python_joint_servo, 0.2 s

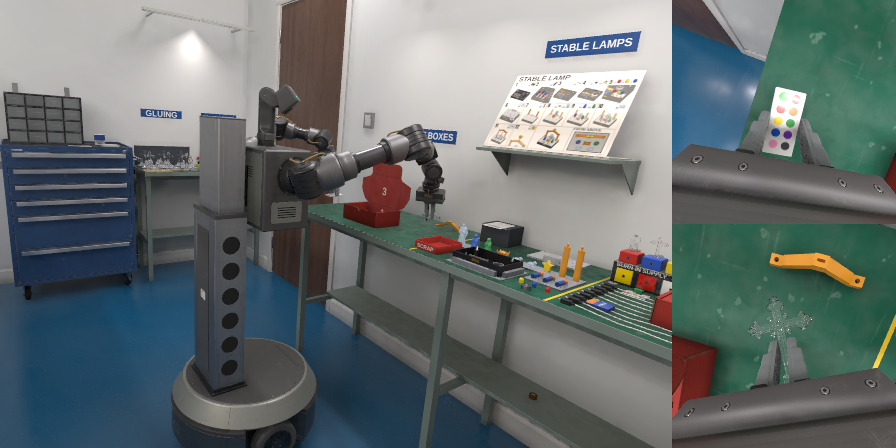R joints 115 21 -125 70 -55 24 -64, 703 -226 67, 27 15 -95, 49 -87 0, 11. L joints 120 39 -123 93 -66 7 -31, 626 355 67, 31 3 -95, 11 -99 0, 39. Torso joints 550. Base. Camera -667 -1408 418, 58 78 -23, 81 -58 7
right.servo_j([2.005, 0.363, -2.184, 1.229, -0.959, 0.410, -1.112])
right.gripper.move(0.011)
left.servo_j([2.099, 0.687, -2.146, 1.622, -1.150, 0.124, -0.549])
left.gripper.move(0.039)
torso.move(0.550)
base.move(0.000, 0.000, 0.000)

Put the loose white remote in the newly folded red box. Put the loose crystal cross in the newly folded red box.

right.servo_j([2.057, 0.388, -2.178, 1.245, -1.013, 0.421, -1.063])
right.gripper.move(0.009)
left.servo_j([2.161, 0.657, -2.131, 1.734, -1.179, 0.139, -0.433])
left.gripper.move(0.035)
